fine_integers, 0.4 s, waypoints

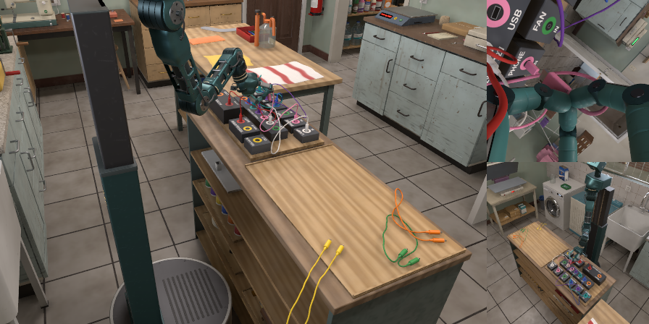R 546 225 1060, 87 5 -49, 49 9 87, 0, tips 0 -6 134, 9 5 137, -9 5 137. Base. Camera -170 -1155 1717, 34 77 -54, 92 -39 1
54567,22533,105992,14752,16729,9167,49,0,-553,13395,880,508,13736,-861,497,13736,0,0,0

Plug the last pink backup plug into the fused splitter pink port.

53885,24321,100765,16582,16961,8479,0,0,330,12775,-913,-488,12111,937,-502,12118,-2,0,1
